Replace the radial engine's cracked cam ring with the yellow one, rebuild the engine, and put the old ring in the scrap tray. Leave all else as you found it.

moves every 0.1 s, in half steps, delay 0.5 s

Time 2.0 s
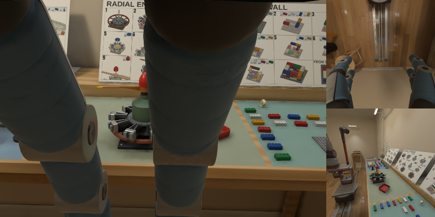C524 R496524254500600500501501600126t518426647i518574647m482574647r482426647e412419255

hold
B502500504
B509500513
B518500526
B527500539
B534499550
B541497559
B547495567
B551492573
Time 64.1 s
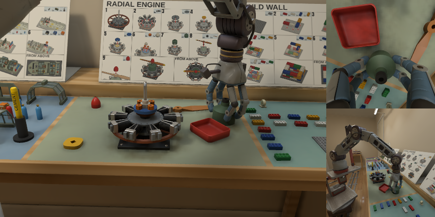C524 R544582432500600500452500588051t519467646i518534646m482534646r482467646e492470370

R500500500t500499500i500501500m500501500
R500498500i500501500r500499500
R500496500t500497500i500503500m500503500r500497500
R500492500t500493500i500507500m500507500r500493500
R500482500t500493500i500506500
R500472500t500496500i500503500m500503500r500496500
R500456500500498500500
R500444500
R500450500
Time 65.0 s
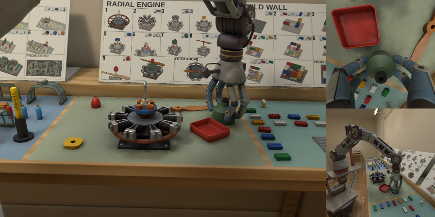C524 R544581432500600500452500588056t519465647i518537647m482536647r482464646e492469370

R500468500
R500484500
R500494500
hold
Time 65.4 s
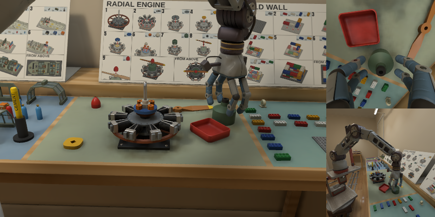C524 R544575432500600500452500588067t519458647i518542647m482541647r482459646e491466369

hold
Rt500499501i500501501m500502501r500498501
Rt500491502i500509502m500509502r500490502
Rt500479502i500521502m500521502r500479502
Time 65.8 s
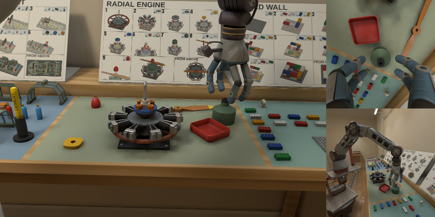C524 R544567432500600500451500587067t519458647i518542647m482541647r482459646e490463367

Rt500475500i500527500m500527500r500473500
Rt500479498i500523498m500523498r500477498
Rt500488498
Rt500493498
hold
Rt500499500
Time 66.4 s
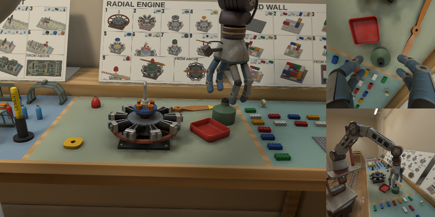C524 R544567432500600500451500587087t519448649i518551649m482551649r482449649e490463367

Rt500502501r500501500
R494496496500504500500t500508501i500496500m500496500r500504500
R485490493500512500500t500511500i500493500m500493500r500507500
R473482486500520500500t500510499i500490499m500490499r500509499
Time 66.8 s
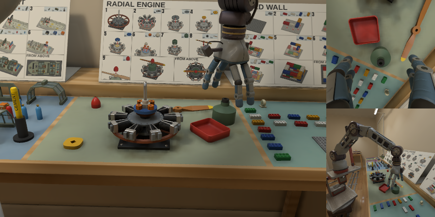C524 R544567432500600500451500587126t519427647i518573647m482573647r482427647e490463367

R460476481500528500500t500508499i500490499m500490499r500510499
R452472477500532500500t500506500i500490500m500490500r500510500
R448470476498536500500t500505500i500490500m500490500r500510500
R448470476498536502500t500505500i500489500m500489500r500511500
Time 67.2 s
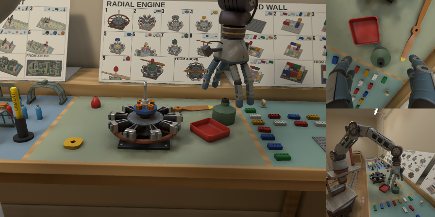C524 R543567432500600500452500588126t519429647i518573647m482573647r482428647e489462367

R448470474500536502500t500506500i500489500m500489500r500512500
R448472474500536500500t500507500i500489497m500489497r500512497
R448472476500536500500t500507500i500489493m500489493r500511493
R448474476498536502500t500508500i500489489m500489489
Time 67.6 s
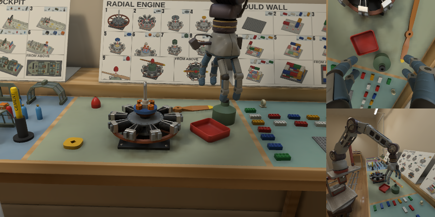C524 R535562428500600501470500595103t519441647i518560647m482560647r482440646e484454363

R448472474500536502500t500508496i500495493m500495493r500505493
R446474474500536500500t500509492i500496493m500496493r500504493
R446474474500536500500t500507492r500504494
R446476474498536502500t500505493
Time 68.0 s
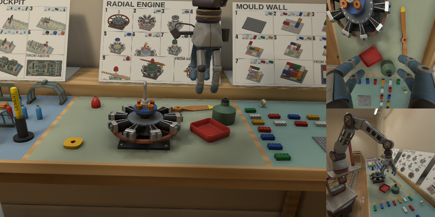C524 R524556422501600500497500600082t519448647i518546646m482546646r482454646e476444358

R446476474498536502500t500503495
R446480474500536502500t500503497i500499499m500499499r500501499
R444482472500536500500t500502502i500495499m500495499r500505499
R444488474500534500500t500500501i500501500m500501500r500499500
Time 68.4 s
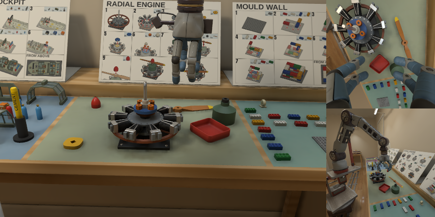C524 R513550417501600501524499597060t519459643i518536636m482536636r482464637e468436351

R448498476500532502500t500499499i500501501m500501501
R462520481498526502500t500500497
R479544490498518500500t500501497m500501500r500499500
R492566497500510500500
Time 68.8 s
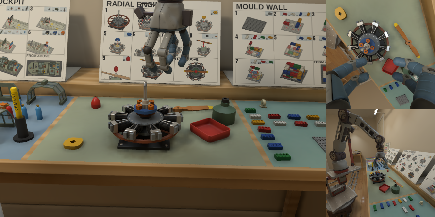C524 R501545411500600500550500587053t519465635i518534633m482534633r482466633e460429345

R498580500
R500580500
R500572500
R500554500500500500500
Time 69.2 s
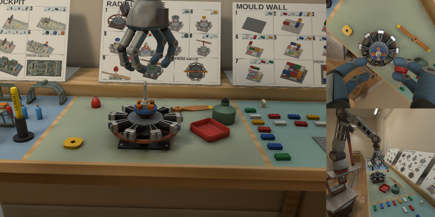C524 R490545406500600500569500573052t519465635i518533633m482534633r482466633e455426340

R500540500
R500522500
hold
hold
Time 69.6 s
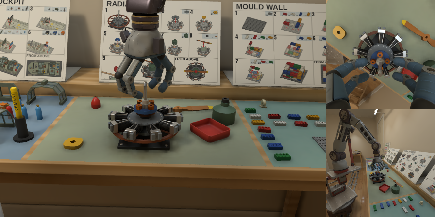C524 R489561405500600500572500569051t519466633i518534634m482534633r482466633e459430348

R500500500
hold
hold
Rt500502497i500498497m500498497r500503497
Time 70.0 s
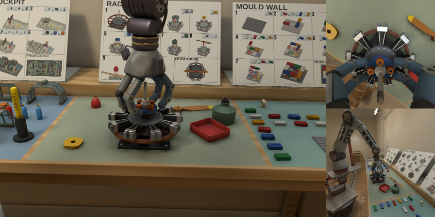C524 R489570405500600500572500569051t519466633i518534634m482534633r482466633e461434353

Rt500505497i500495497m500495497r500505497
Rt500504498m500495498r500505498
Ri500496499m500496500r500504500
Rt500497502i500499499m500499500r500501500
Rt500501501i500495498m500496499r500504499
Rt500504500i500491497m500492497r500508497
Rt500507499i500488496m500489496r500512496
R500498500t500506498
R500486500
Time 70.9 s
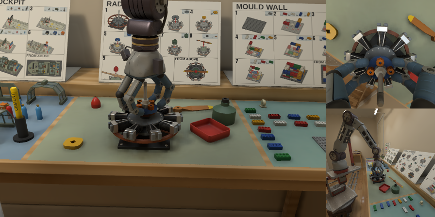C524 R489570405500600500572500569045t519469631i518531631m482530631r482470631e461434353

R500472500
R500454500
R500440500
R500434500
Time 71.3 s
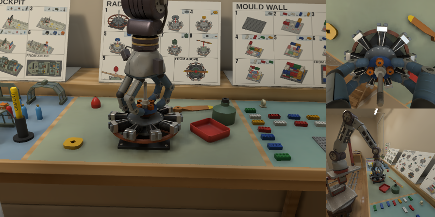C524 R489570405500600500572500569044t519469632i518529630m482528630r482470631e461434353

R500436500
R500448500
R500462500
R500482500
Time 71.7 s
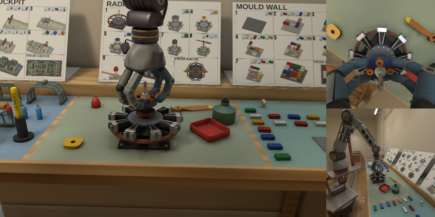C524 R489565405500600500572500569044t519469632i518529630m482528630r482470631e460432350

hold
hold
R486496507500498500500
R469496516500496500500
